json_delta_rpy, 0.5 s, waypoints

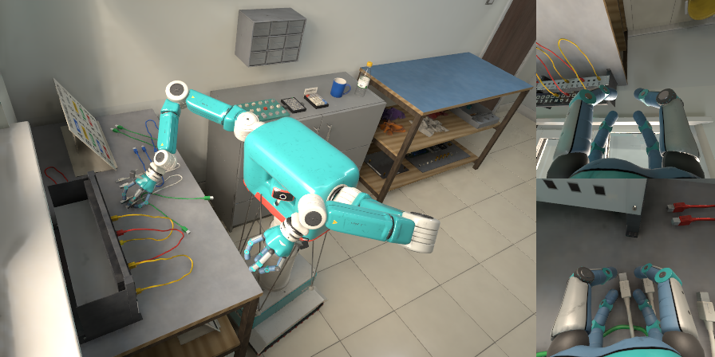R 541 -361 24, 73 1 -68, -47 -71 -52, 35, tips 0 -25 123, 25 0 123, 0 24 123, -25 0 123. L 479 292 324, 54 -21 -82, -31 85 -42, 36, tips 0 25 123, 25 0 123, 0 -25 123, -25 0 123. Base. Camera 944 706 1164, -56 -51 -66, -76 64 14

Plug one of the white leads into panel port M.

{"right": {"position": {"x": -3.1, "y": 0.1, "z": 0.0}, "rotation": {"roll": -0.1, "pitch": 0.0, "yaw": 9.9}, "grip": 0.22, "thumb": {"thumb_x": 0.0, "thumb_y": 4.0, "thumb_z": 0.0}, "index": {"index_x": -5.0, "index_y": 0.0, "index_z": 0.0}, "middle": {"middle_x": 0.0, "middle_y": -4.0, "middle_z": 0.0}, "ring": {"ring_x": 5.0, "ring_y": 0.0, "ring_z": 0.0}}, "left": {"position": {"x": 0.1, "y": 0.0, "z": -0.1}, "index": {"index_x": 0.1, "index_y": 0.0, "index_z": 0.0}, "middle": {"middle_x": 0.0, "middle_y": -0.1, "middle_z": -0.1}, "ring": {"ring_x": -0.1, "ring_y": 0.0, "ring_z": 0.0}}, "base": {"forward": 0.2, "left": 0.0, "turn_left": 0.0}}
